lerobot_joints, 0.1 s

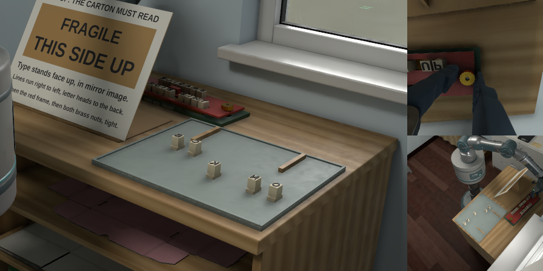R joints -32 75 52 0 52 38, 646 392 40, 0 0 -100, 9 100 0, 36. Torso joints 349. Base. Camera -241 -1151 576, 56 74 -37, 81 -58 6
{"j1.pos": -32.5, "j2.pos": 75.4, "j3.pos": 52.0, "j4.pos": 0.0, "j5.pos": 52.0, "j6.pos": 37.7, "grip.pos": 40, "t1.pos": 348.7, "forward.pos": 0.0, "left.pos": 0.0, "turn_left.pos": 0.0}

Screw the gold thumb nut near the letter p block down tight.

{"j1.pos": -32.7, "j2.pos": 74.3, "j3.pos": 54.6, "j4.pos": 0.1, "j5.pos": 50.7, "j6.pos": 10.7, "grip.pos": 39, "t1.pos": 348.7, "forward.pos": 0.0, "left.pos": 0.0, "turn_left.pos": 0.0}
